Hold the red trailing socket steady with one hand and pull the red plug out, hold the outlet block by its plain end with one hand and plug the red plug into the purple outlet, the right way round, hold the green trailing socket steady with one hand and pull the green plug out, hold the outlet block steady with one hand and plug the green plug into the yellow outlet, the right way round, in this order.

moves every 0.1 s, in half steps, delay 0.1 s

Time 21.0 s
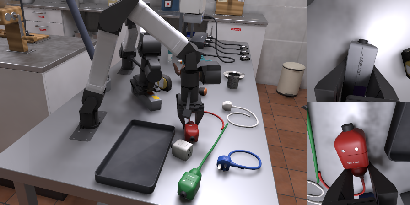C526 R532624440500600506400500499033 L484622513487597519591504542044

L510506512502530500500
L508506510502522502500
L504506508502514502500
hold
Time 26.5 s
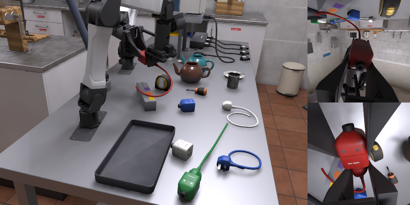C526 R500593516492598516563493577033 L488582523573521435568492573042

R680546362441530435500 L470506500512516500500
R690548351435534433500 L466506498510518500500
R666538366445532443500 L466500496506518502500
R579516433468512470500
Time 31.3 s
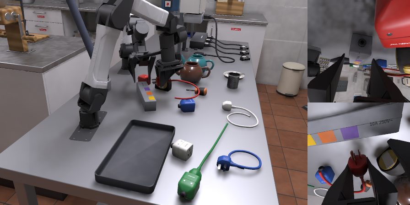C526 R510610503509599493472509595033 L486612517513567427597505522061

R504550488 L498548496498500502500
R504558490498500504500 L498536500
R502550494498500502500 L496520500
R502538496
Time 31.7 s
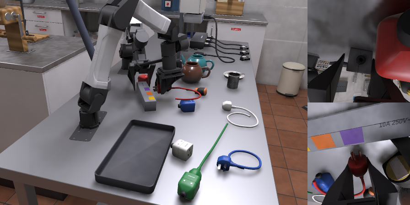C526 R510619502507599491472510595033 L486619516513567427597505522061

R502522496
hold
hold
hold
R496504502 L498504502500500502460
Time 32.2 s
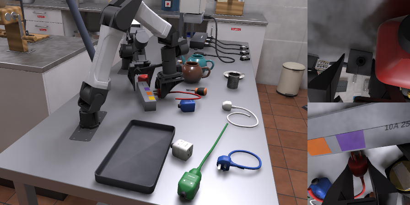C526 R510622501507599492472510596033 L486619516513567427597505522061

R492502508 L498504502500500502460
R492502508 L496504502502500500460
R494502510500500502500 L496504500502500500490
L500504502500500502490
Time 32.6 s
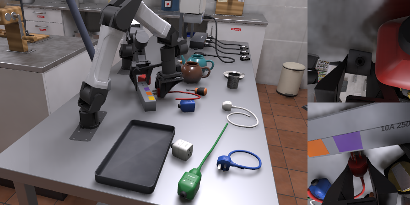C526 R509622503507599492472510596033 L485619516513567427597505522044

L500504502500500502490
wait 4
R494496500502498500500
R490496496
R482496494502498498500
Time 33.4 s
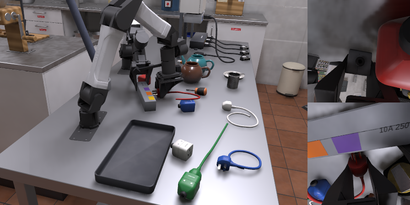C526 R509622502506599492472510595033 L486619516513566426597506522044

R478494496 L500504502502500500500
R472492498502498502500 L506504502502496498500
R466494500502500508500 L514506504502492498500
R464496502502500512500 L518506506502490496500
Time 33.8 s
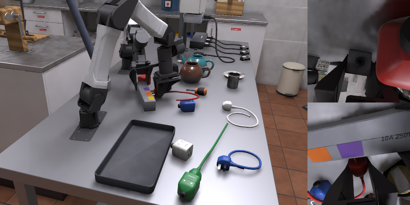C526 R506622502508599493472509595033 L486619516514567427597505523044

R464494504 L516504506
R466492504502500512500 L518506508504490496500
R464492504502500512500 L520506510504488494500
hold
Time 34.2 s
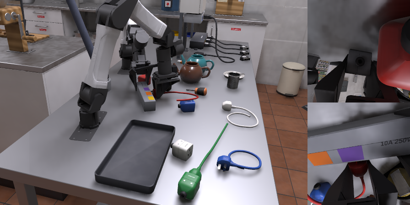C526 R505622501507600493472509595033 L486619516514567427597505523044

hold
L524506510
R466492504
R458492499500500516500 L526510516506486494500
R422488473488498532500 L537536551522476492500
R377480442473498550500 L555562591538462487500
R325458416459500573500 L596562615546442473500
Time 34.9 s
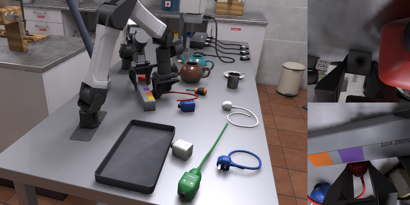C526 R503622500505599491471510595033 L486619516514567427597505524044

R283432393451502593500 L642556638551420457500
R240398374449502607500 L684546668557398441500
R204368362450502617500 L713536695563380427500
R204364366450502621500 L717536701565378427500
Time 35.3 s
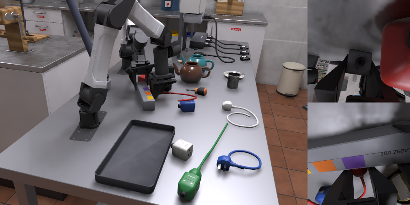C526 R499621496505599488473512595033 L487619516517567427596504526044

R220376382450502621500 L709540699565382431500
R271420415455498609500 L666556668561406449500
R327464446461496589500 L616566630552434469500
R388490476475494562500 L571560591540458483500
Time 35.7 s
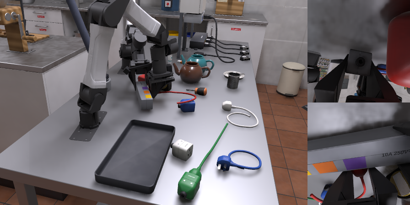C526 R500621497507599488473513595033 L486619516515567427597505525044

R450500499492494528500 L523542552526484496500
R514502526510496496500 L478534532518508506500
R567498547518498472500 L440526519512526516500
R573498545518498470500 L440522517510526516500
R562498537514498474500 L454520515510520512500
R532500522508496486500 L478516514508510506500
R506500508504496498500 L500510510506502500500
R502500506502496500500 L504508508506500498500
hold
R504500506
hold
R502500506502496500515 L500508508504502500516
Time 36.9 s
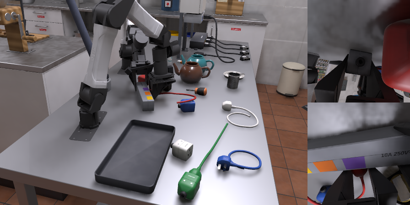C526 R501622499506599490473511595033 L485619515513566426597507523044

hold
R502500508
hold
R502500506 L498506508
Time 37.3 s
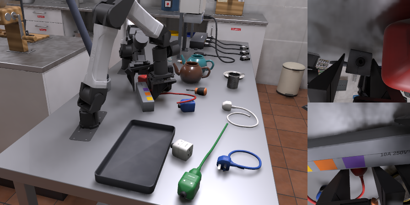C526 R501622500506599490472511595048 L485619515513566426597507523060

R500490506 L498496510
R500476506 L500480514
R500454506 L498454514
R500434508504500498500 L496430518498502498500
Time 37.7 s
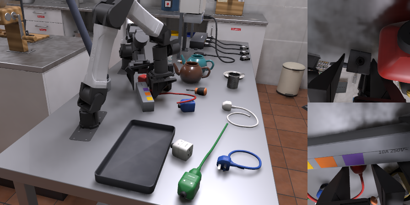C526 R501618500506599490472512595048 L484616518512568427597507523060

R492426520504506494500 L482402530494508494500
R484432536502516490500 L463384544492516490500
R473454554500526490500 L451376555488526486500
R469474566498534488500 L443380559486530484500
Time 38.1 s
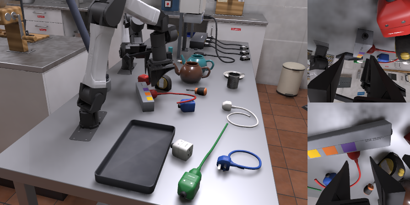C526 R499606506510599491481511598048 L479595525509563423599502513060

R465492580498544488500 L439384565484532484500
R465502592502552488500 L437388563484534486500
R469510604508564492500 L445406555486532490500
R475510608512572496500 L453432543492526494500
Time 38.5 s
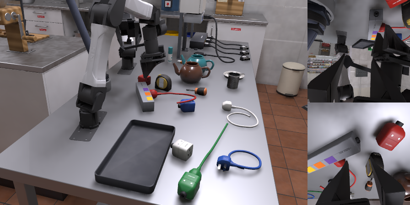C526 R491605521512598487511512599048 L468578538499558419599493493060

R494520616516584496500 L460438513486522500500
R514526628526590494500 L460434483478518506500
R538524623532578488500 L467430454
L469418426456512511500
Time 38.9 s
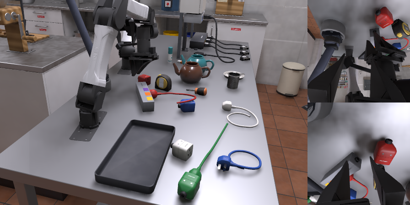C526 R481607526499597475538524589048 L466581551497573431598489485060

L465410410
hold
hold
R545506569526530484512 L477442440466508512503
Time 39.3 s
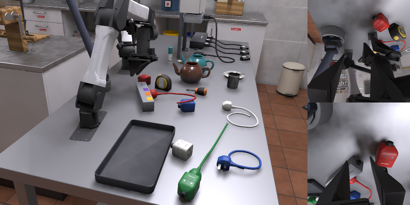C526 R481607526498597474539525589048 L467581552498573432598488485060

R522502534514514492500 L490472476484504506500
R512502516508508496500 L496488502492502504500
R504500508504504500500 L500496526498502502500
R502500506504504500500 L501496546500502502500
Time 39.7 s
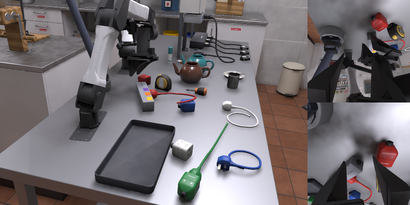C526 R481607526498596472538526589060 L468581555500574432598487485063

R504500512506504500500 L501486554
R516498526520510496500 L507464542496504496500
R527496544536516492500 L512446526490506490500
R535496550540522495500 L514436506486506484500
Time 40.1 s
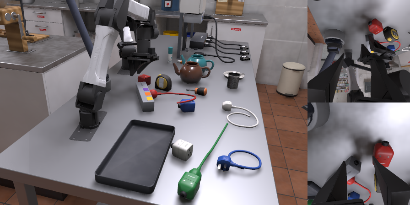C526 R483607530499599483543516589060 L469575562500572431597484484063

R535498550532524498500 L516434496482506484500
R531508542522524504500 L518438488482504484500
R526514530514522508500 L514446486484504486500
R518516518508514508500 L508464488488502490500
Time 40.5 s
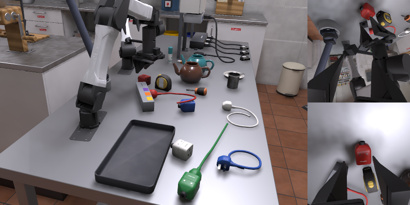C526 R489607538496600500555502583060 L472564561505564423595472483063

L504482492
hold
R504502504500502500500
hold
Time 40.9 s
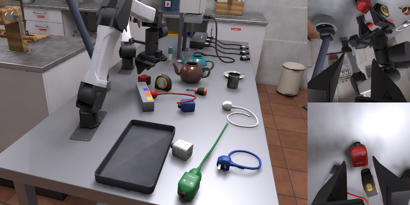C526 R490608539495600501557502582060 L473562560506562422594470484063

R504502502
R502504500
R502520498498506504500
R502538492494510506500
R502556490492510508500
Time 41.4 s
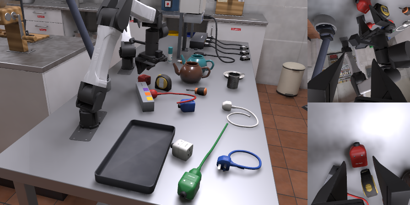C526 R490610539494600501559503581060 L473562560506562422594470484063

R500560490494508506500
R500554494
R500540498
R502524500
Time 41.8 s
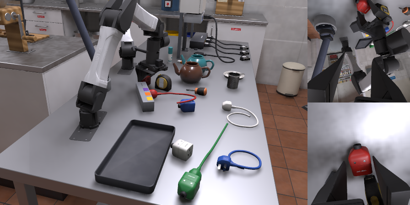C526 R490620537491600498562507578060 L473562560506562422594470484063

hold
hold
hold
R498506498500500502460
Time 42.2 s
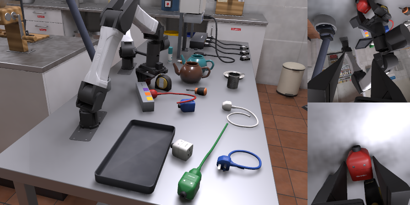C526 R491621537491600498562507578060 L473562560506562422594470484063

R498506498500500502460
R500506498498502502460
R500504498498502502490
R502504496498502502490
R502504498500500502490
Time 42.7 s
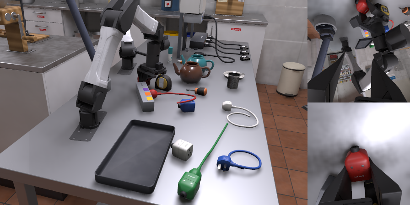C526 R491621537491600498562507578041 L473562560506562422594470484063

R500496500
R500482500
R494462502500486496500
R480436502506462488500
R478422488508442484500
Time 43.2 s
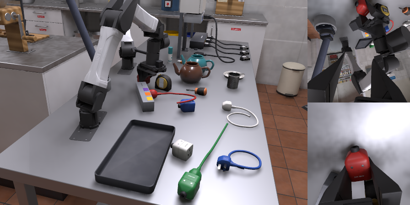C526 R489616537493600497554506584041 L473562560506562422594470484063

R484418466508430484500
R503430438502428488500
R515442412498426492500
R531458390494428496500
